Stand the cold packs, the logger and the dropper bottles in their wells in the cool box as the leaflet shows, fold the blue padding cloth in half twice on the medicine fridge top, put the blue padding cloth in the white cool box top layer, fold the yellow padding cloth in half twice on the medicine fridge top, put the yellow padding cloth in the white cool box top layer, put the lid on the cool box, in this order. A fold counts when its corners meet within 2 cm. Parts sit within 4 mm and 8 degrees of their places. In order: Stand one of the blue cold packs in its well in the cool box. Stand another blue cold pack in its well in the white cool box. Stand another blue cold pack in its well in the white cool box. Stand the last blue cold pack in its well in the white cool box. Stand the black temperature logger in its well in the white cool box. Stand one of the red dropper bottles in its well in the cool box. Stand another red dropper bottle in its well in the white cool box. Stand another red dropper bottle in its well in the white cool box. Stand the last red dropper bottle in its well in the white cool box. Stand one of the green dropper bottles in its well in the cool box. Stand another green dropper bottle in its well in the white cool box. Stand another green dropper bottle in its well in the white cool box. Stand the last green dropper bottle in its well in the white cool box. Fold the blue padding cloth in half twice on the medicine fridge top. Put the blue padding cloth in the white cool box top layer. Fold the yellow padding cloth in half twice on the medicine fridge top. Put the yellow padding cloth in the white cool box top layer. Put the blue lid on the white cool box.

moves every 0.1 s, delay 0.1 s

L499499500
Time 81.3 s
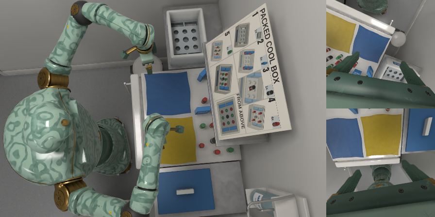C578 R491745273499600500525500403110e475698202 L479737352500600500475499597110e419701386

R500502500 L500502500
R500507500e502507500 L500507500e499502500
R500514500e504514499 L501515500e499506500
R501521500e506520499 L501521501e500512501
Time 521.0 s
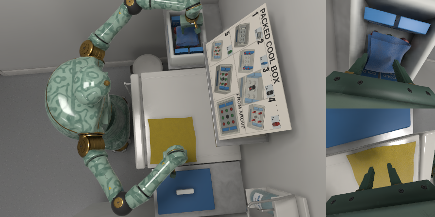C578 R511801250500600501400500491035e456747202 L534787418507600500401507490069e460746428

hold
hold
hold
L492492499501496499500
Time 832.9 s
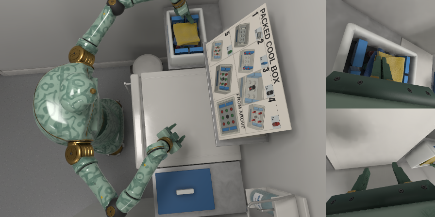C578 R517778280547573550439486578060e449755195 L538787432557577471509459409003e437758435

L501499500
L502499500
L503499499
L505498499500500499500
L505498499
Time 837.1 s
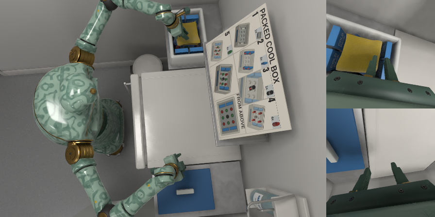C578 R520785242538589525464489593055e441755188 L528776402557582495509488401020e432746434

R502507460495508507500e496496499 L492507465509500500500
R502507461494508506500e498496500 L492508465509500500500
R502509463494508506500e498497500 L492508465509500501500
R502513463495507507500 L492508465509500501500
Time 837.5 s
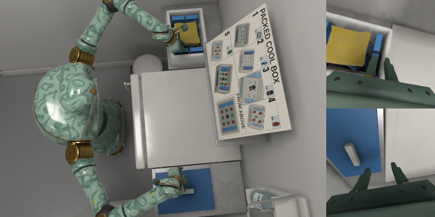C578 R521789225532594515476493597055e440754188 L526779387557582506509501400020e437741428

R502517465495507506500 L492507465509500500500
R502520468495506505500 L492508466509500500500
R502520472496506505500 L493507469508500500500
R502518476497505504500 L494506473507500500500
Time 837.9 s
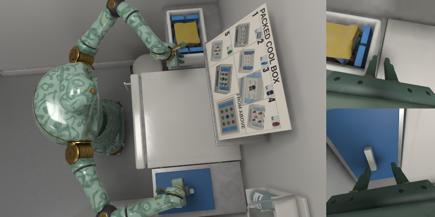C578 R523796211524597506486497599055e440755188 L523783372556581517509514401020e443735418

R501513483497503503500 L495504480505500500500
R500508489498502502500 L496502487503500500500
R500504495 L498501494
hold
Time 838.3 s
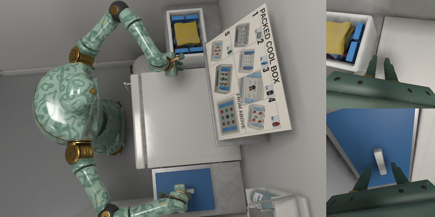C578 R523801205520598502490500600055e442757188 L522784364556580522509521403020e447732409

hold
hold
hold
R500502500500500500497 L495497492497499501500
R500505501500500500494 L490496484493498501500
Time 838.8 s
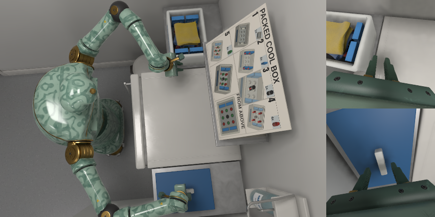C578 R524802205520598502490500600055e442757188 L522784364556580522509520402020e448732409

R501509501 L484494475489497501500
R501511501500500499497 L481493469486496502500e500498497
R502512501 L479492466484495502500
R502512500 L479491465484495502500
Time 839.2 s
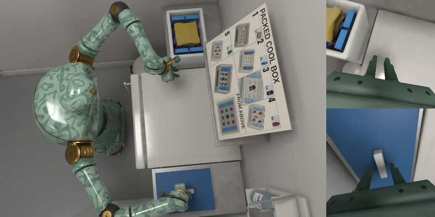C578 R524806205521598502491500600046e442758188 L515782353553584511514503401020e448732408

R502512501 L479492466484495502500
R501512501500500500495 L479492465484495502500
R501511501 L480492465484496502500
R501509501500500500497 L480493465485496502500
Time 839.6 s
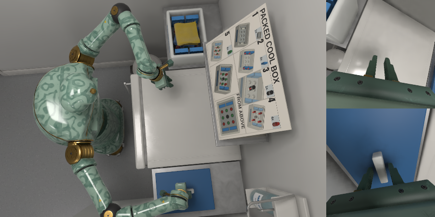C578 R525811205521598502491500600041e443761188 L507778338551586495522481404020e449732407

R501506501 L481494465485495502500
R501504501500500500490 L482494464484495502500
R500503500 L482495463484496502500
R500503500500500500492 L483496462484496502500
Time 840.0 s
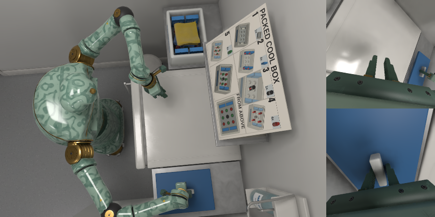C578 R526813205521598502491500600029e443762188 L499776323550584479529461413020e452734403

L483497461484496502500
R500503499499500500477 L483497461484496502500
L484498462485495502500e509505484
L485498462485495502500e509505482
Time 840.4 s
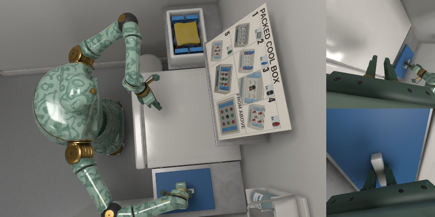C578 R526813205521598503491499600022e443762188 L493774306550579464536443426020e457738398

L485498461485496501500e509506482
L485497462484496501500
L486498466486496502500
L488497470488496502500
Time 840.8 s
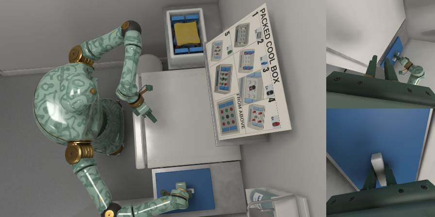C578 R526813205521598502491499600022e443762188 L487774292551571452541431440020e461740390

L491498478491497501500
R500503500 L494499486494499500500
L497499493497500500500
hold
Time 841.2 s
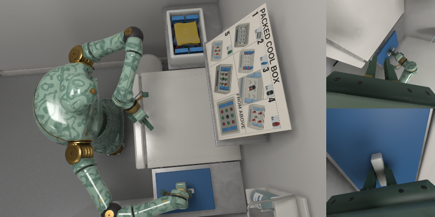C578 R526813205521598502491499600022e443762188 L483773282552565445544424452020e463742383

L500500500
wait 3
L501500500
L501500501
hold
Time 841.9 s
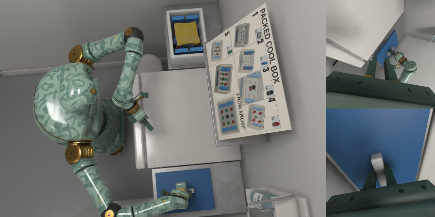C578 R526813205521598502491500600022e443762188 L483773281552565445544424453020e463742383

L500500500
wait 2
R499496500
R498487500
R498476501
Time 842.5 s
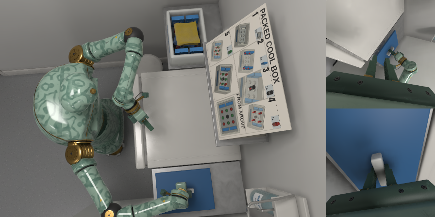C578 R526813205521598502491500600022e443762188 L484773282552565445545424453020e463742383

R496468502e499484502
R492467502
R487468503500499500500
R481474504500498500500
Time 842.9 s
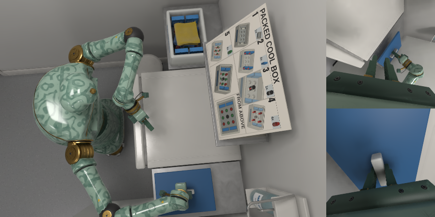C578 R525804206521598502490500600022e442756189 L484773282552565445544424453020e463742383

R478477505500497500500
R475479506500497500500
R473480506500497501500
R473480506500497501500
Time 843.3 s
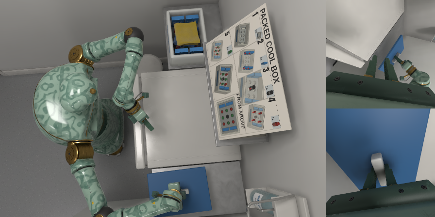C578 R516792207521598502487501599022e436754185 L484773281552565445544424453020e463742383

R473480506500497500500
R473481506501497500500
R473481506501497500500
R473480506500497501500e489507494
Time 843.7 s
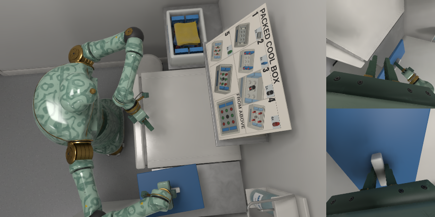C578 R504785210521598503482501598022e429754182 L484773282552565445544424453020e463742383

R473480506500497501500
R473481506500496501500
R474481506500496500500
R476482506500497500500e493503497
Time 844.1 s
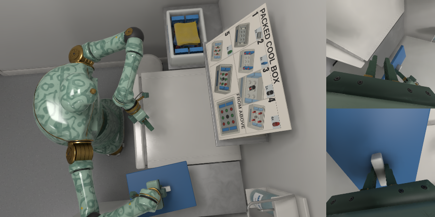C578 R493777212520598504478500597022e424756180 L484773282552565445545424453020e463742383

R479485505500498500500
R484489503
R489492502500499500500
R494495502
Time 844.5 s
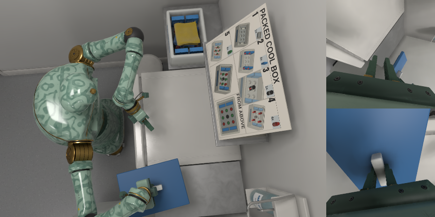C578 R485771213520598505475501597022e421756179 L484773282552565445545424453020e463742383

hold
hold
hold
hold
B500500504
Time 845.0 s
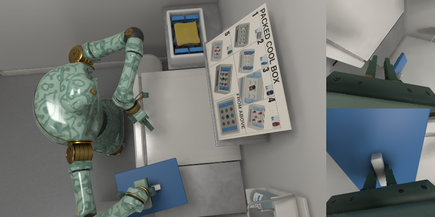C578 R483770214520598505474501597022e421756179 L484773282552565445544424453020e463742383

B500501512
B500501522
B500502531
B500502539
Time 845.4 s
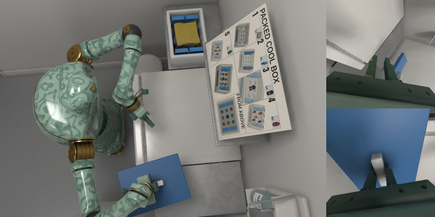C578 R488770219520598506470501595022e425756181 L485773287555565447547424455020e461742387

B501502547
B501503555
L500500501 B500503561
B500504568
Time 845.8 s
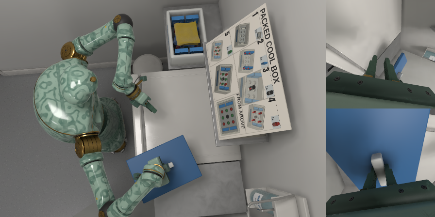C578 R500770239519598509456500590022e442756191 L487773306562565456553424462020e450742400

B500504573
B500504577
B500504581
B500504583
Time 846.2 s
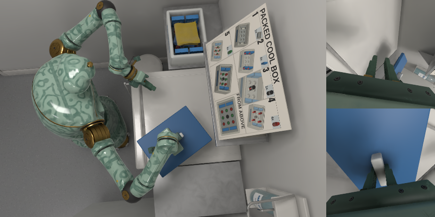C578 R510770267517598512440501580022e465756212 L486773331569565468559424472020e429742418

B500504585
B500505585
B501505584
B501504582
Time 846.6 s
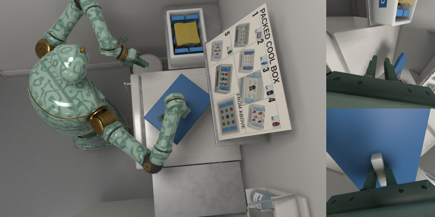C578 R516770311513598516420501561022e486756242 L475773366575565488564424490020e401742432

B500504580
B500504576
B500504572
B500503566
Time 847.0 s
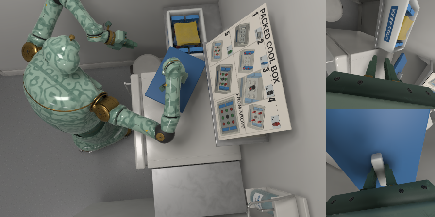C578 R512770348509598518409501541022e499756274 L459773391576565505565424505020e371742439

B500503560
B500503553
B500503545
B500502537
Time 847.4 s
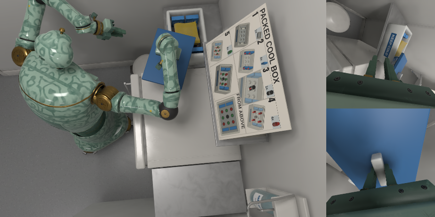C578 R503770374506598520403501525022e503756300 L444773408574565518563424516020e348742440

B500501528
B500501519
B501500510
hold
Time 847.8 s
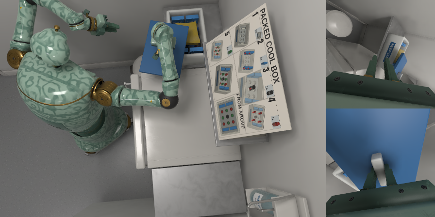C578 R498770385504598520402501517022e503756313 L437773414572565524562424520020e337742439

hold
hold
hold
hold
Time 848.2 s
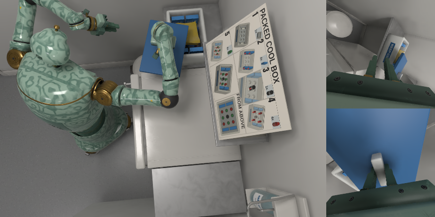C578 R498770385504598520401501517022e503756314 L437773414572565524562424520020e336742439

hold
R503499503500499500500
R508499508500498500500
R512499514500497500500
R515499517500496500500
